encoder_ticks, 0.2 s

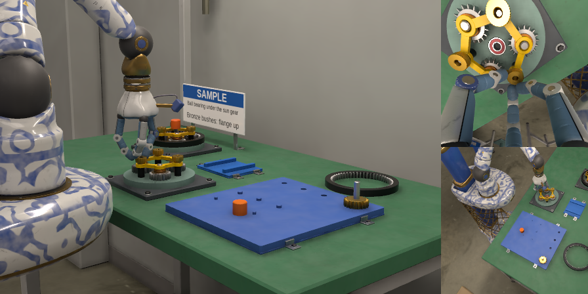R joints -72 33 -57 124 43 44 152, 396 159 897, 0 1 -100, -97 -26 -1, 17, tips 0 -20 146, -4 13 139, -16 6 146. Torso joints 531. Base. Camera -351 -1003 1223, 63 74 -22, 76 -65 0
1225,2428,1398,3460,2535,2552,3773,17,0,-20,146,-4,13,139,-16,6,146,531,0,0,2048

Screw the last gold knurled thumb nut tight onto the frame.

1209,2413,1373,3455,2510,2569,3789,25,0,-21,146,17,11,146,-19,10,146,530,0,0,2048
